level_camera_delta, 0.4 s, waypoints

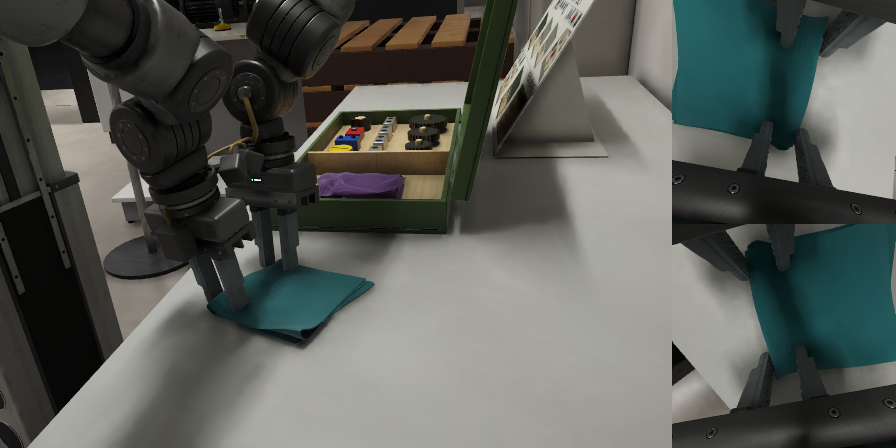R -156 341 578, 13 99 8, 84 -7 -53, 26. L -103 340 659, -2 99 -14, -84 6 54, 26. Base. Camera 356, -4 41 91, 100 9 0

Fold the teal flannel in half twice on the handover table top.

R504502497499500499491 L504502498498500498490
